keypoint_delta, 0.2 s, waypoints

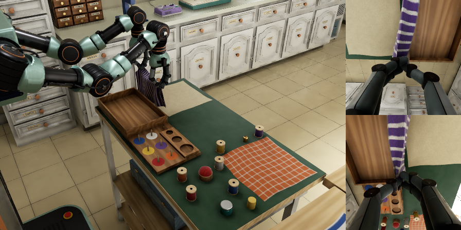R -67 662 1221, 0 100 0, 84 0 54, 0, tips 0 -11 146, 12 1 147, -12 2 147. L -164 650 1378, 0 100 0, -86 0 -52, 0, tips 0 3 144, 12 2 146, -12 -7 146. Base. Camera 827, -1 56 83, 100 2 0

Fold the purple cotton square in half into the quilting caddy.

R501500499500501501500501502t500528485i500480489m500480489 L501502501499499499499499499t500480487i500516491m500518491 B500500500
